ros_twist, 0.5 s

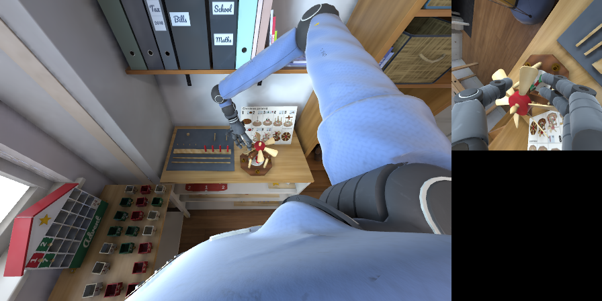R 615 -376 231, -45 -25 -86, 85 18 -50, 54, tips 0 -39 176, 15 37 178, -15 37 178. Base. Head -23 53. Camera 127 -36 971, 55 -23 -80, -39 -92 0

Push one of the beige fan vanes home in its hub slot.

twist: {linear: {x: -0.017, y: 0.002, z: -0.039}, angular: {x: -0.10, y: -0.04, z: 0.04}}
gripper: {position: 0.054}
thumb: {thumb_x: 0.000, thumb_y: 0.000, thumb_z: 0.000}
index: {index_x: 0.000, index_y: 0.000, index_z: 0.000}
middle: {middle_x: 0.000, middle_y: 0.000, middle_z: 0.000}
cmd_vel: {linear: {x: 0.000, y: 0.000}, angular: {z: 0.000}}
head: {pan: 0.00, tilt: 0.00}
